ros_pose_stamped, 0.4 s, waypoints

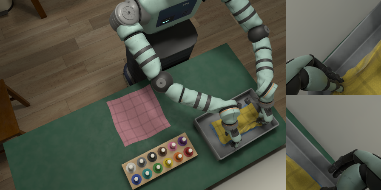R 680 2 84, 0 0 -100, 100 4 0, 30, tips 13 18 105, 17 61 105, 3 61 105. L 669 198 42, 0 0 -100, -100 -5 0, 0, tips 13 -34 106, 21 -41 105, 4 -42 106. Base. Camera 684 -459 1152, -32 17 -93, 44 90 1
right_pose: {position: {x: 0.6797, y: 0.0020, z: 0.0840}, orientation: {x: -0.693, y: -0.721, z: -0.002, w: 0.001}}
right_gripper: {position: 0.0305}
right_thumb: {thumb_x: 0.0127, thumb_y: 0.0177, thumb_z: 0.1045}
right_index: {index_x: 0.0174, index_y: 0.0607, index_z: 0.1052}
right_middle: {middle_x: 0.0033, middle_y: 0.0608, middle_z: 0.1054}
left_pose: {position: {x: 0.6686, y: 0.1982, z: 0.0424}, orientation: {x: 0.724, y: -0.689, z: 0.003, w: 0.000}}
left_gripper: {position: 0.0000}
left_thumb: {thumb_x: 0.0132, thumb_y: -0.0335, thumb_z: 0.1060}
left_index: {index_x: 0.0214, index_y: -0.0413, index_z: 0.1053}
left_middle: {middle_x: 0.0043, middle_y: -0.0419, middle_z: 0.1063}
base: {forward: 0.0000, left: 0.0000, turn_left: 0.000}

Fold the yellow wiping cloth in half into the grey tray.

right_gripper: {position: 0.0303}
right_thumb: {thumb_x: 0.0129, thumb_y: 0.0176, thumb_z: 0.1045}
right_index: {index_x: 0.0173, index_y: 0.0601, index_z: 0.1051}
right_middle: {middle_x: 0.0033, middle_y: 0.0609, middle_z: 0.1054}
left_pose: {position: {x: 0.6725, y: 0.1957, z: 0.0594}, orientation: {x: 0.724, y: -0.690, z: 0.002, w: 0.000}}
left_thumb: {thumb_x: 0.0147, thumb_y: -0.0559, thumb_z: 0.0983}
left_index: {index_x: 0.0157, index_y: -0.0285, index_z: 0.0996}
left_middle: {middle_x: 0.0042, middle_y: -0.0343, middle_z: 0.1022}
base: {forward: 0.0000, left: 0.0001, turn_left: 0.000}
